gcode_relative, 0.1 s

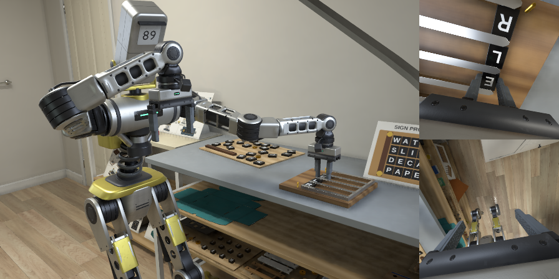R 385 -120 307, 0 0 -100, 0 -100 0, 110. L 505 502 35, 0 0 -100, -100 1 0, 33. Base. Camera 1125 -717 519, -69 68 -24, 71 70 -4

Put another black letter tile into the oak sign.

T2 G91 G1 X0.2 Y0.3 Z-0.5 A0.0 B0.0 C0.0 S25.0
